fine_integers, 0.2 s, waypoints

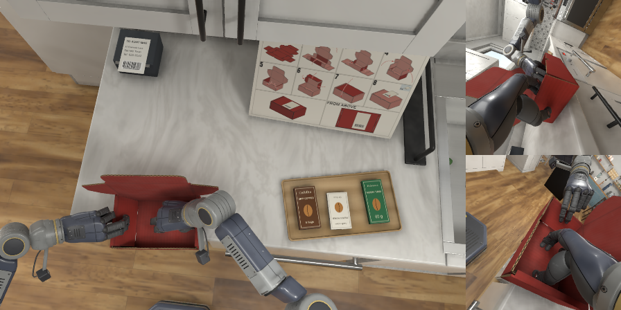R 494 -34 931, 0 1 -100, -10 99 1, 55, tips 15 12 124, 24 82 125, 6 82 125, -10 40 66, -22 39 60. L 491 118 964, 51 -38 -77, 8 91 -40, 28, tips 16 -29 123, 24 -74 125, 6 -71 126, -10 -42 58, -22 -41 53. Base. Camera 381 -195 1990, 30 3 -95, 11 -99 1
49396,-3361,93105,-1590,31357,81,5494,1473,1177,12401,2388,8190,12525,607,8151,12503,-966,3981,6612,-2165,3922,5965,49085,11781,96418,-435,25370,-5575,2815,1568,-2942,12254,2386,-7376,12506,589,-7139,12605,-1038,-4179,5789,-2179,-4084,5269,0,0,0

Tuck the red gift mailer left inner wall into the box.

49451,-3541,92156,-1672,31392,92,5852,1339,1056,12463,2350,8180,12543,606,8550,12604,-971,3996,6602,-2153,3937,5972,49266,11532,95853,-940,25794,-3577,3253,1503,-2494,12464,2306,-7417,12554,589,-7039,12505,-1046,-4081,6347,-2145,-3985,5830,-1,0,-5
